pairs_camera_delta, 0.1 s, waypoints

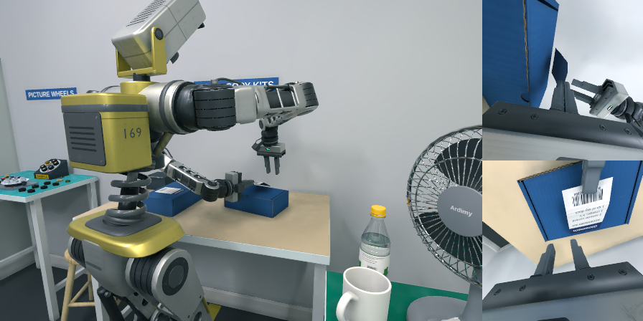R 134 44 1119, 13 93 35, -83 -9 55, 31. L 39 92 1094, 72 -9 69, 1 -99 -14, 0. Base. Camera 415, -1 -98 -19

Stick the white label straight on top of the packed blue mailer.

R: position x=+0 y=+0 z=+0 rotation rx=+0.4 ry=-0.3 rz=-0.4 | L: position x=-1 y=+0 z=+0 rotation rx=-0.1 ry=+0.1 rz=+0.1 | base forward=+0 left=+0 turn_left=+0.0
